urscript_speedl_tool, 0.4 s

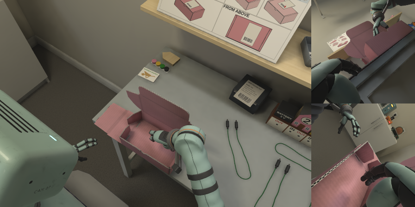R 28 784 347, 11 98 17, -84 1 54, 64, tips 12 1 104, 18 77 106, 4 78 105. L -258 906 372, 74 58 34, -49 81 -31, 81, tips 13 16 100, 18 -95 101, 4 -95 102. Base. Camera 1653, 0 83 55, 100 0 0

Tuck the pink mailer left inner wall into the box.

speedl(in_tool([0.027, 0.002, 0.132, -0.01, 0.27, 0.00]), a=5) # right
rq_move(52) # right
set_thumb([0.000, 0.000, 0.000]) # right
set_index([0.000, 0.000, 0.000]) # right
set_middle([0.000, 0.000, 0.000]) # right
speedl(in_tool([-0.001, 0.005, 0.006, 0.02, -0.05, 0.04]), a=5) # left
rq_move(0) # left
set_thumb([0.000, 0.000, 0.000]) # left
set_index([0.000, 0.000, 0.000]) # left
set_middle([0.000, 0.000, 0.000]) # left
set_base([0.000, 0.000, 0.000])
